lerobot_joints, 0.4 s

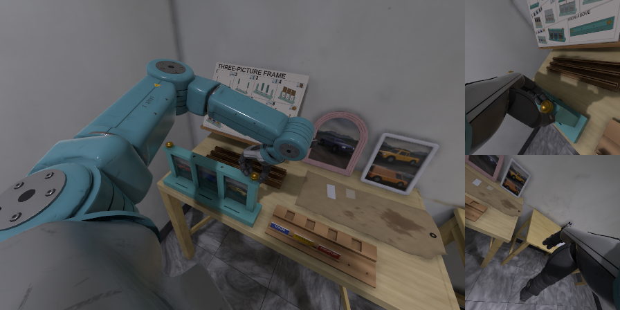R joints 66 90 -49 139 69 -73 53, 396 -334 283, 0 0 -100, 100 0 0, 96, tips 15 -12 123, 21 106 124, 4 106 125. L joints 106 51 -111 116 74 -109 155, 427 333 195, 0 0 -100, 2 -100 0, 32, tips 15 -24 125, 21 -70 126, 4 -71 125. Torso joints 317. Base. Head 51 39. Camera 119 66 604, 49 60 -63, 77 -64 0
{"right_j1.pos": 65.7, "right_j2.pos": 89.7, "right_j3.pos": -48.5, "right_j4.pos": 139.3, "right_j5.pos": 69.0, "right_j6.pos": -73.3, "right_j7.pos": 52.5, "right_grip.pos": 100, "right_thumb_x.pos": 15.1, "right_thumb_y.pos": -12.0, "right_thumb_z.pos": 123.1, "right_index_x.pos": 21.2, "right_index_y.pos": 105.6, "right_index_z.pos": 124.2, "right_middle_x.pos": 4.1, "right_middle_y.pos": 106.3, "right_middle_z.pos": 125.3, "left_j1.pos": 106.4, "left_j2.pos": 51.1, "left_j3.pos": -111.2, "left_j4.pos": 116.5, "left_j5.pos": 74.0, "left_j6.pos": -108.9, "left_j7.pos": 155.1, "left_grip.pos": 33, "left_thumb_x.pos": 14.9, "left_thumb_y.pos": -23.5, "left_thumb_z.pos": 124.7, "left_index_x.pos": 21.0, "left_index_y.pos": -70.0, "left_index_z.pos": 125.6, "left_middle_x.pos": 3.5, "left_middle_y.pos": -70.6, "left_middle_z.pos": 125.4, "t1.pos": 316.8, "forward.pos": 0.0, "left.pos": 0.0, "turn_left.pos": 0.0, "pan.pos": 50.6, "tilt.pos": 39.4}

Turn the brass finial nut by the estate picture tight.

{"right_j1.pos": 65.7, "right_j2.pos": 89.7, "right_j3.pos": -48.5, "right_j4.pos": 139.2, "right_j5.pos": 69.1, "right_j6.pos": -73.2, "right_j7.pos": 52.5, "right_grip.pos": 100, "right_thumb_x.pos": 15.0, "right_thumb_y.pos": -12.0, "right_thumb_z.pos": 123.1, "right_index_x.pos": 21.2, "right_index_y.pos": 105.6, "right_index_z.pos": 124.3, "right_middle_x.pos": 4.0, "right_middle_y.pos": 106.3, "right_middle_z.pos": 125.3, "left_j1.pos": 106.5, "left_j2.pos": 51.4, "left_j3.pos": -111.4, "left_j4.pos": 117.1, "left_j5.pos": 73.2, "left_j6.pos": -108.6, "left_j7.pos": 154.0, "left_grip.pos": 21, "left_thumb_x.pos": 14.9, "left_thumb_y.pos": -29.5, "left_thumb_z.pos": 124.7, "left_index_x.pos": 21.0, "left_index_y.pos": -64.0, "left_index_z.pos": 125.6, "left_middle_x.pos": 4.5, "left_middle_y.pos": -65.6, "left_middle_z.pos": 125.4, "t1.pos": 316.8, "forward.pos": 0.0, "left.pos": 0.0, "turn_left.pos": 0.0, "pan.pos": 50.6, "tilt.pos": 39.4}
